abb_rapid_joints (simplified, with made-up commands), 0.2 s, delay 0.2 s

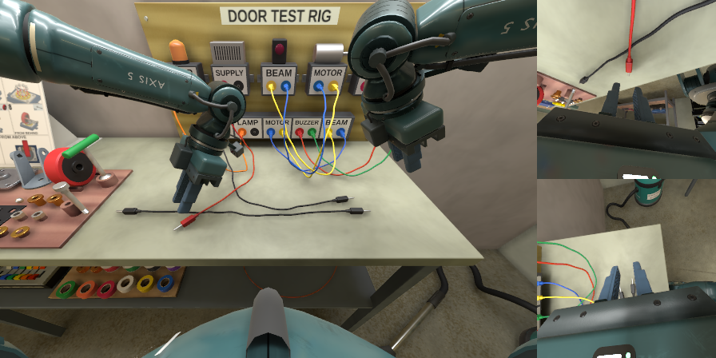R joints 141 33 -121 113 -71 108 -33, 387 -247 152, 7 -58 -81, -99 -11 -1, 24. L joints 128 19 -127 101 -50 101 8, 363 172 66, -35 46 -81, -80 -60 0, 24. Torso joints 257. Base. Head 0 40. Camera 114 0 335, 77 0 -64, 0 -100 0
T_ROB_R: MoveAbsJ [140.6,33.4,-120.5,113.1,-70.7,107.7,-33.1], v10, fine, tool0;
T_ROB_R: g_MoveTo 24.3;
T_ROB_L: MoveAbsJ [128.3,18.9,-126.6,100.7,-49.9,100.9,8.1], v10, fine, tool0;
T_ROB_L: g_MoveTo 24.3;
Set_torso [257.2];
Set_base [0.0,0.0,0.0];
Set_head [-0.1,40.0];

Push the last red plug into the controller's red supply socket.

T_ROB_R: MoveAbsJ [140.5,33.3,-120.5,112.9,-70.7,107.7,-33.2], v10, fine, tool0;
T_ROB_L: MoveAbsJ [127.0,18.7,-127.0,100.9,-51.0,99.7,8.3], v30, fine, tool0;
Set_base [0.2,0.1,0.0];
Set_head [-0.2,39.9];
